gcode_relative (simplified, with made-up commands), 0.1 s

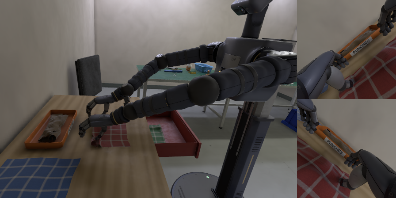R 748 -120 828, 40 8 -91, 89 18 41, 45, tips 15 16 124, 21 76 125, 4 76 125, -12 77 122, -27 79 110. L 748 69 829, 40 -5 -91, -91 12 -41, 46, tips 15 -16 124, 21 -77 125, 4 -76 125, -13 -77 122, -27 -79 109. Base. Camera 650 769 1279, -19 -91 -36, -98 17 9

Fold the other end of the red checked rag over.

T1 G91 G1 X-0.2 Y0.0 Z2.7 A0.0 B0.3 C0.0 S48.1
T2 G91 G1 X-0.3 Y-0.1 Z3.0 A0.0 B0.0 C0.0 S51.2
